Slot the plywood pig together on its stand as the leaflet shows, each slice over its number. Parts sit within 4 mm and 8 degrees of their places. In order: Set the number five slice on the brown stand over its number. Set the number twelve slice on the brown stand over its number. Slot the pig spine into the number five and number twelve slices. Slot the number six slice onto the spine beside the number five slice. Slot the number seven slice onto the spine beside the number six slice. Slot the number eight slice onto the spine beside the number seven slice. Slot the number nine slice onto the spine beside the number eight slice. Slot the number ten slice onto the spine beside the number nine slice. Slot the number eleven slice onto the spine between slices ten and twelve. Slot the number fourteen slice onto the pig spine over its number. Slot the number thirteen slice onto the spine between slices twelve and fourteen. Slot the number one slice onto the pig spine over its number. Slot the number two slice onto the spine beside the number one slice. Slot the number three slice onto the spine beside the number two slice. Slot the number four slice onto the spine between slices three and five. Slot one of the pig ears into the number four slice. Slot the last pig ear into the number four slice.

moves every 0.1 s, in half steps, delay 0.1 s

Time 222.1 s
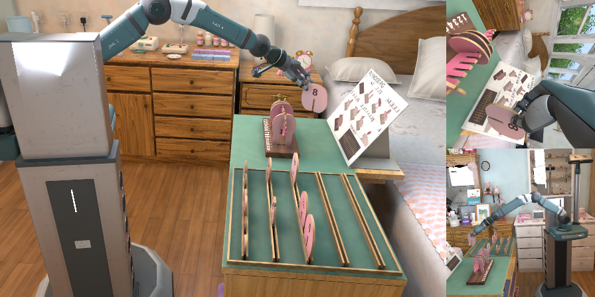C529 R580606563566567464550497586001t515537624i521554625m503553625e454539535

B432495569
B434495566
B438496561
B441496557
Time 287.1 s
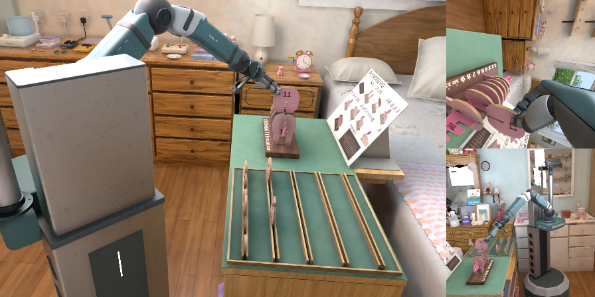C529 R556615572579561498501502600001t515537624i520553626m504553624e460538491

R501502498t501514495
R501506498
R501516498
R500526500
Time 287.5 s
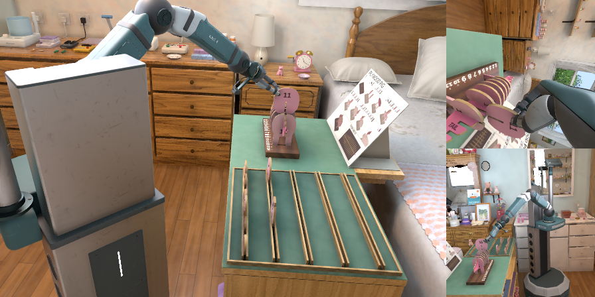C529 R557616571579561498501502600001t515537624i520553626m504553624e460538491

R500532500
R500534500
R500534500
R498532499
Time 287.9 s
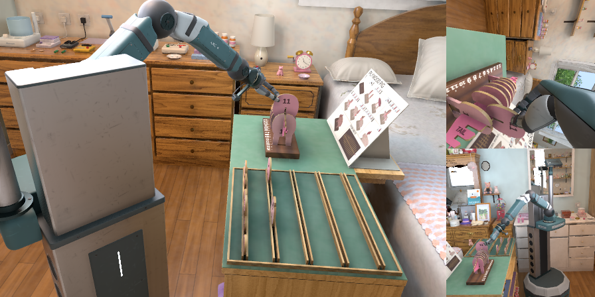C529 R557623571579561498501502600001t515537624i520553626m504553624e462540493

R498518499
hold
R500500500
hold
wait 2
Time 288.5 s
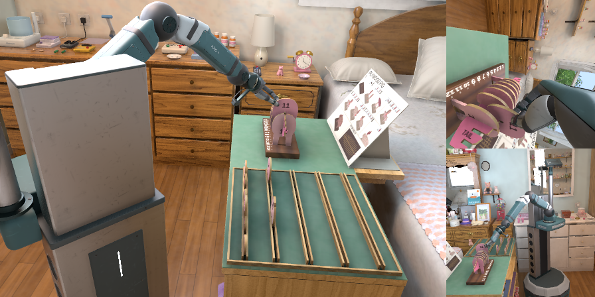C529 R557626571579561498501502600001t515537624i520553626m504553624e463542494

hold
R501498498
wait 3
R499502502
R501506503
R501516503
R500526500
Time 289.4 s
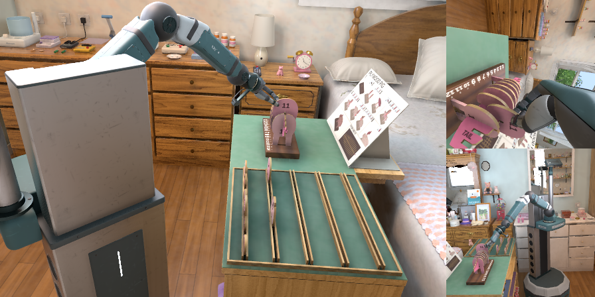C529 R557626571579561498501502600001t515537624i520553626m504553624e463543494

R500532500
R500534500
R500532500
R498530499
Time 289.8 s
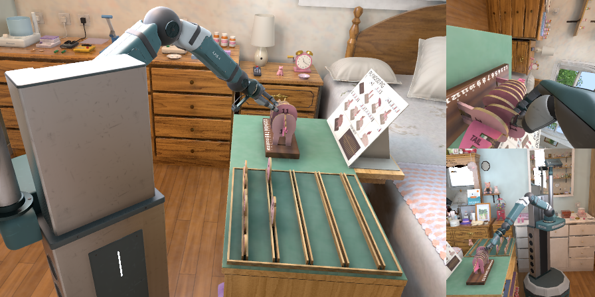C529 R557633572579561498501502600001t515537624i520553626m504553624e465546495

R498520499
hold
hold
hold
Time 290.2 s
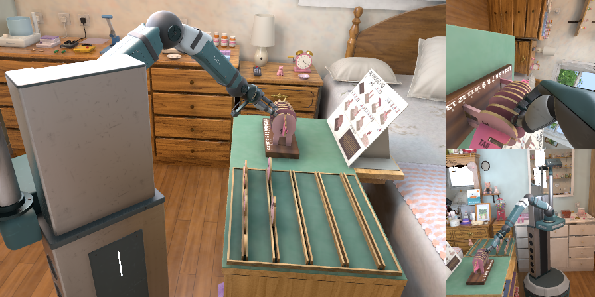C529 R557637571579561498501502600001t515537624i520553626m504553624e465548496

hold
hold
Rt501507498i500495498m500498499
R501500498t499500500i500499500m500499500
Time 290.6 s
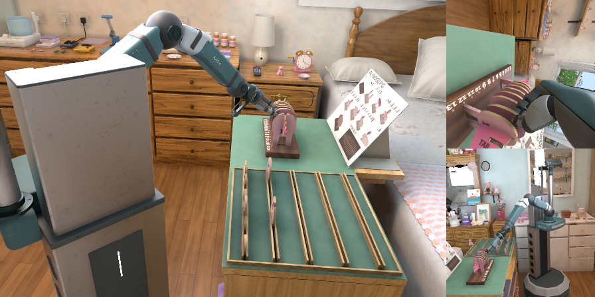C529 R557637571579561498501502600001t515537624i520553626m504553624e465548496

R499498497t500498500i500502500m500502500
R497496498t500497500i500503500m500503500
R486484500
R472468499500498500500
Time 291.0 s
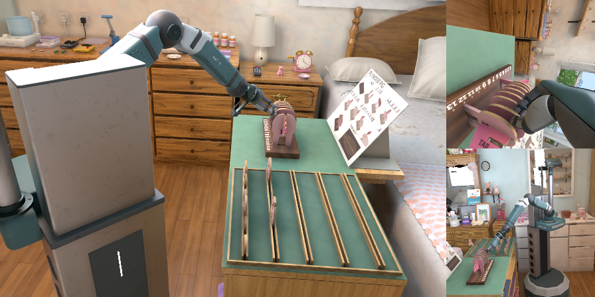C529 R556636571579561498501502600006t515535624i521556626m504556624e465547496

R469446493502498501500t500501500i500503500m500501500
R472436480501502503500m500501501
R472452450501504503500m500502501
R470476423501506503500
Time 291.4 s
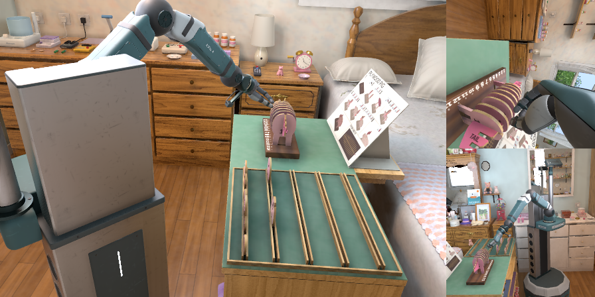C529 R550626568579562499501501600008t515535624i521559626m504557625e460539493

R468490407501508503500i500500499
R470494404499510502500
R472496405499510502500
R473496403500510500500
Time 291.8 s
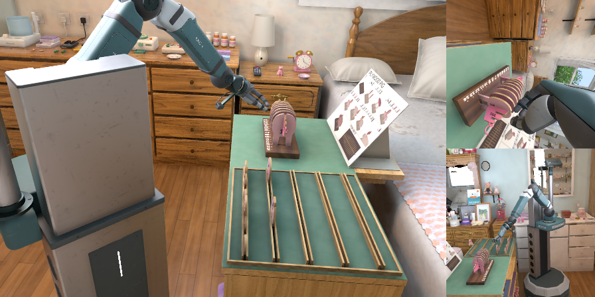C529 R543623550578563494506501600008t515535624i521559625m504559625e454528483

R473496403500512500500
R475494404499512502500
R479494416499512502500
R486496432499510502500
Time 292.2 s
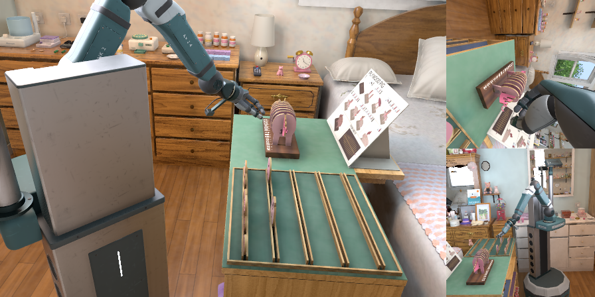C529 R537622531577563489514501599008t515535624i521559625m504559625e449520474

R494500461
R501500484
hold
hold
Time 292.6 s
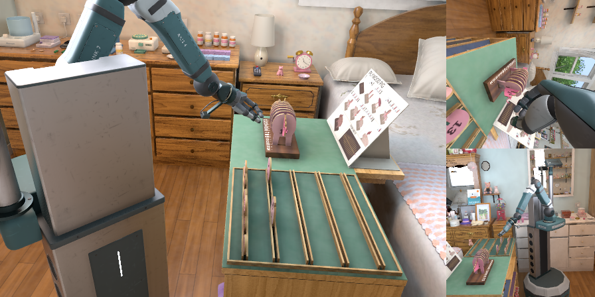C529 R535622524576563486517501599008t515535624i521559625m504559625e446518470

hold
hold
hold
R501500498
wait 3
B501500498
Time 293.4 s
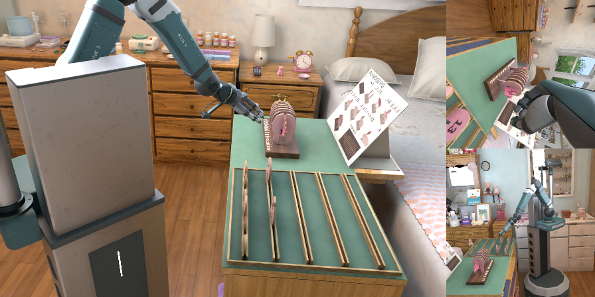C529 R536622524576563486517501598008t515535624i521559625m504559625e446518470

B505500494
B511500490
B517500487
B523500484
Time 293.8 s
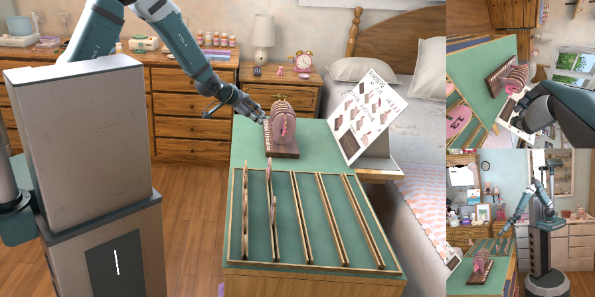C529 R537622522575563483521501598008t515535624i521559625m504559625e446518471

B528500479
R500500500 B534500475
B539500470
R500500500 B544500464
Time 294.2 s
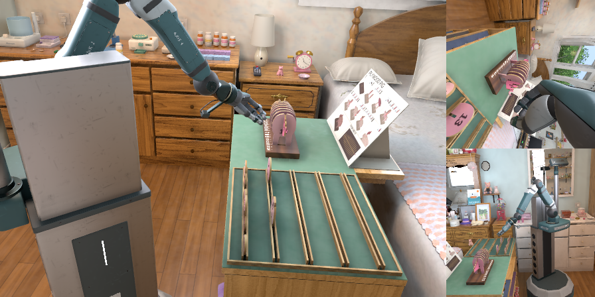C529 R537622521574563476530501595008t515535624i521559625m504559625e442518478

B549499457
B554499451
R500500500 B558499446
B562498441
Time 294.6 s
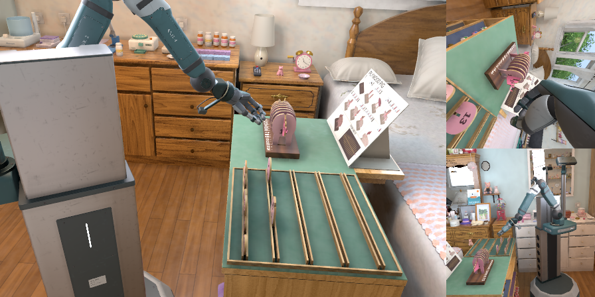C529 R536622521570563466543501590008t515535624i521559625m504559625e436518492

R502502499 B565498435
B567497431
B570497427
B573496424
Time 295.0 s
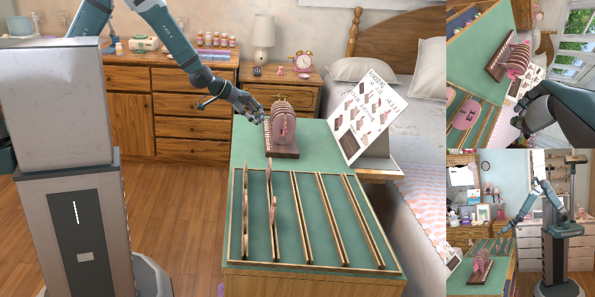C529 R535622520562563453560501580008t515535624i521559625m504559625e431518510

R500500500500500500500 B575496423
B576495420
B576495420
B577495420
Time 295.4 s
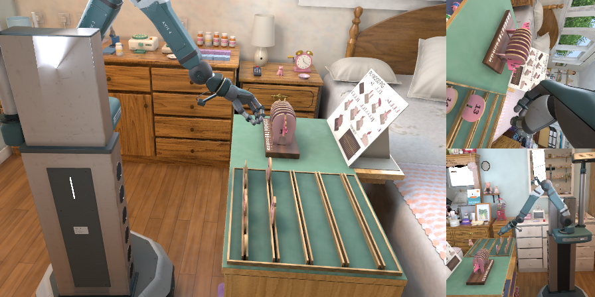C529 R533622519550563441576501565008t515535624i521559625m504559625e430518532

B577495421
B576495421
B574495423
B574495424
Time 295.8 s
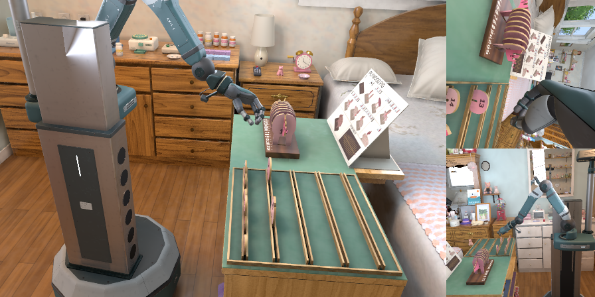C529 R532622518535563431589501546008t515535624i521559625m504559625e434518554

B572495427
B569495430
B565495433
B562496437
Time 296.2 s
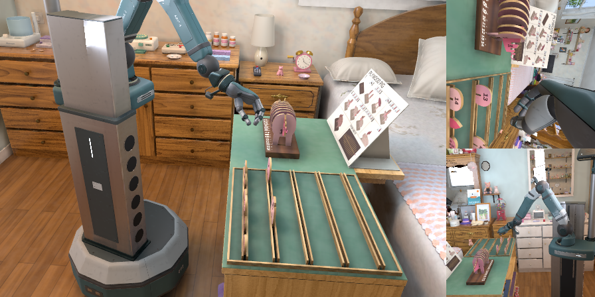C529 R530622517519563425597501526008t515535624i521559625m504559625e443518574

B559496442
B555497446
R500500500 B550497450
B545497455
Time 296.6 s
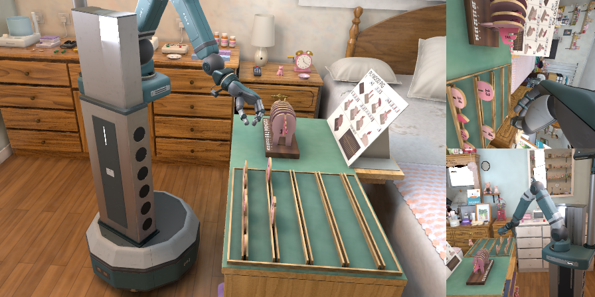C529 R529622518506563423600501509008t515535624i521559625m504559625e453518588

B540498460
B535498467
B529498472
B523498477
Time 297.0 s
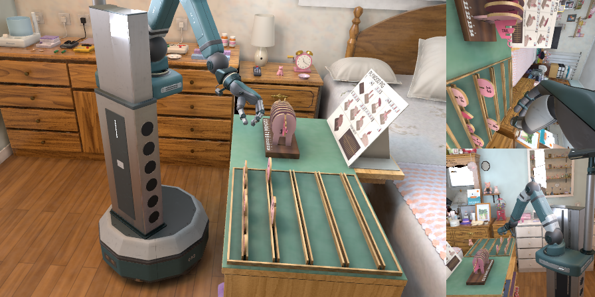C529 R528622518497563423600501497008t515535624i521559625m504559625e461518597

R500500500 B517499485
R502500501 B512499491
B506499495
hold
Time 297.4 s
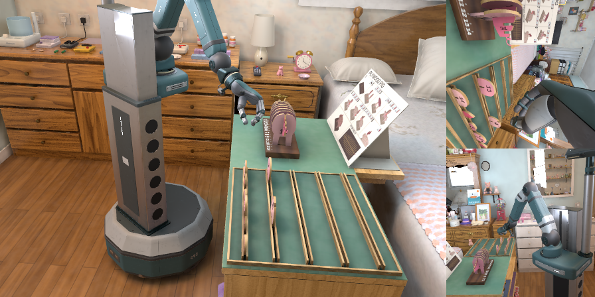C529 R529622518494563423600501493008t515535624i521559625m504559625e466518601

hold
hold
hold
hold
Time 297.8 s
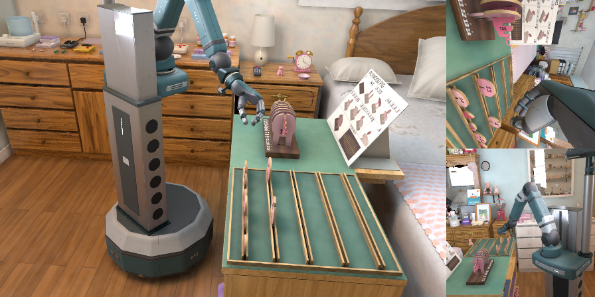C529 R529622518494563423600501493008t515535624i521559625m504559625e466518602

hold
hold
hold
R500522503t500492500i500508500m500508500
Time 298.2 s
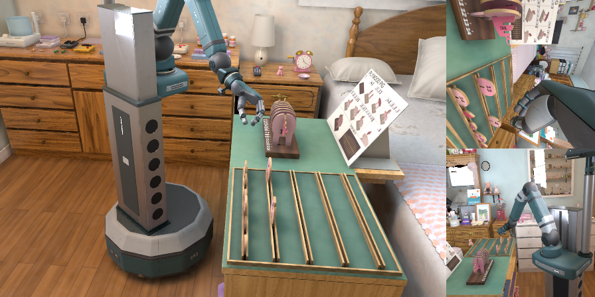C529 R528622518494563423600501493008t515535624i521559625m504559625e466518601

R499550507
R500578510500498500500
R500592513
R500600513498498499500
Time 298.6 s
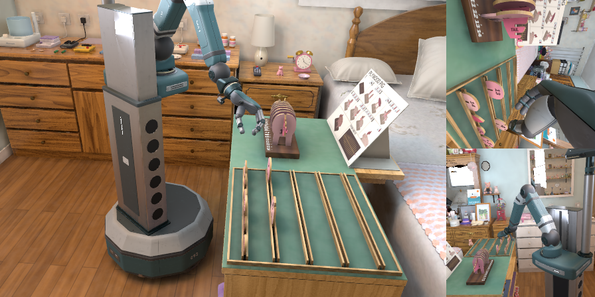C529 R528634519494563423600501494023t515528624i521567625m504566625e470522597

R499598512
R499584507
R501564506
R500534503
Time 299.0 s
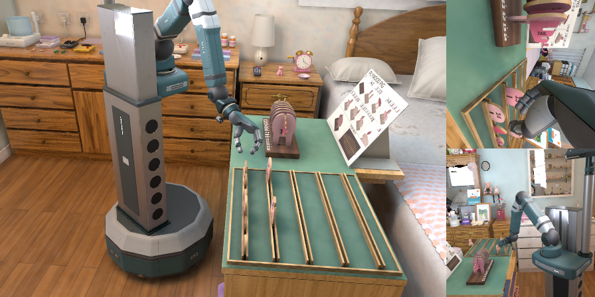C529 R528652521495563423600500494024t515528624i521567625m504566625e479533587

R500512503
hold
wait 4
R502498501
hold
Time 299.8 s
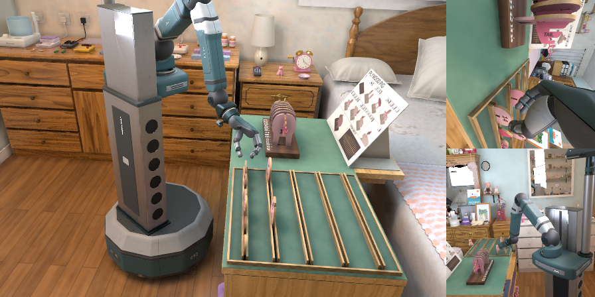C529 R528655522496563423600500495024t515528624i521567625m504566625e481536585

hold
hold
R500518500t501505500i500496500m500495500
R498534499
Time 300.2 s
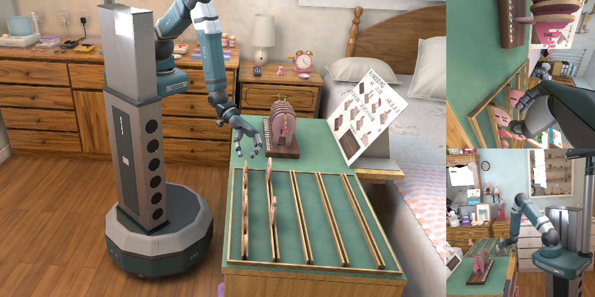C529 R528655522496563423600500495024t515528624i521567625m504566625e481536585

R500540497t500505500m500495500
R501530498t500504500i500496500m500495500
R499518502t500504500m500495500
Rt500504500i500496500m500495500
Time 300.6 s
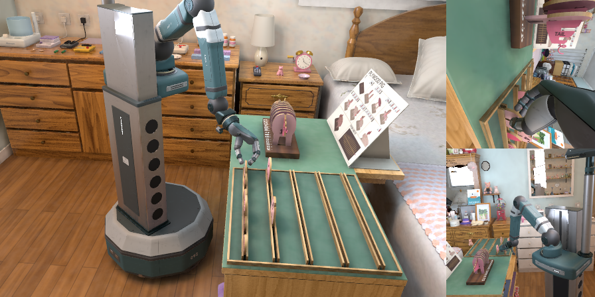C529 R528662521495563423600500495012t515534624i521562625m504559625e484542581

Rt500504500i500496500m500495500
Rt500504500i500496500m500495500
Rt500502500i500496500m500497500
Rt500499500i500496500m500500499
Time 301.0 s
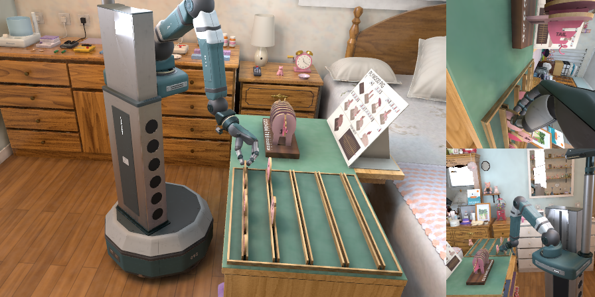C529 R528663522495563423600500495004t515537625i521557625m504555626e484542581

Ri500495500
Rt500505499i500499500m500497499
R500500500t501511497i500495498m501494499
R500498500t501516495i500492496m501493498
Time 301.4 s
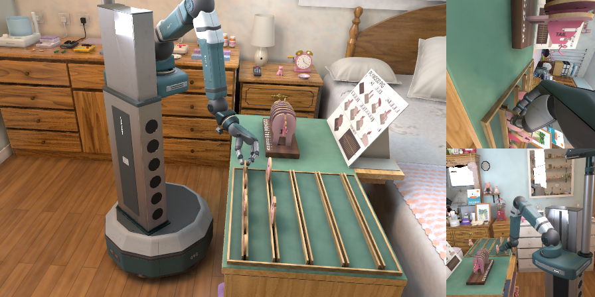C529 R528663522496563423600500495003t515537625i521555626m504555626e484542581

R500490500t501516494i499490496m501493497
R500478500t501517494m500492496
R500460500i499491496
R500444500
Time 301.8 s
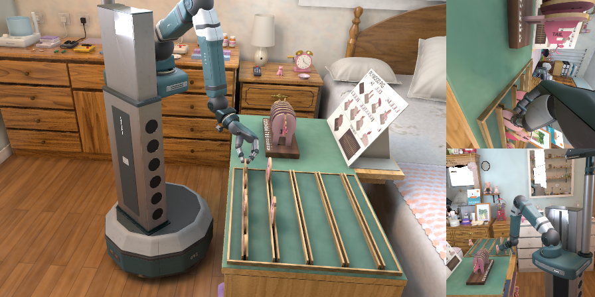C529 R528660522496563423600500495001t515538624i520554625m504554626e483540582

R501422498
R500404497
R498394499
R500392500
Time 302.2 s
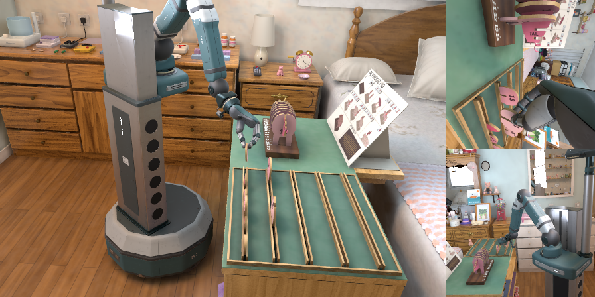C529 R528643521496563422600500495001t515538624i520555625m504553626e477529590

R503392500
R509396495500498500500
R534416486498496499500
R563440478498494499500
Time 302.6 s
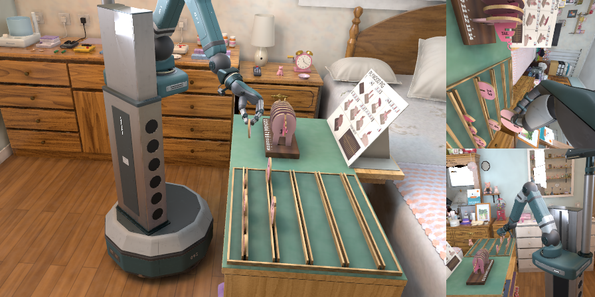C529 R530621521496563422600500495001t515538624i520555625m504553626e466518602

R587470469498492499500
R598492465498492499500
R600504463500492497500
R603506466500492497500
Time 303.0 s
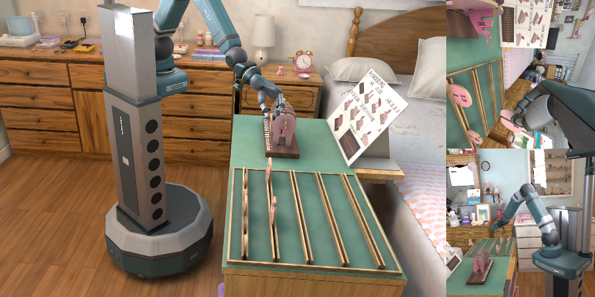C529 R548615514501562422600500501001t515539624i520555625m504553626e471520601

R603506466498492499500
R604506464498492499500
R602506463500494497500
R598504465500494497500
